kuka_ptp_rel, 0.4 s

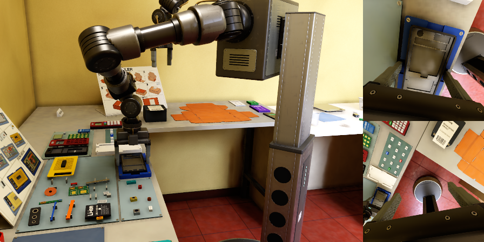R joints 128 -3 -133 95 -42 35 -172, 526 -43 335, 0 0 -100, 0 -100 0, 110. L joints 73 54 -116 115 -56 -25 -79, 361 361 19, 1 0 -100, -70 -72 -1, 98. Torso joints 832. Base. Camera -372 1175 476, 52 -81 -27, -84 -54 2

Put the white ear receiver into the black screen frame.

L: PTP_REL {A1 2.41, A2 0.99, A3 0.61, A4 2.92, A5 -2.99, A6 0.81, A7 2.44}
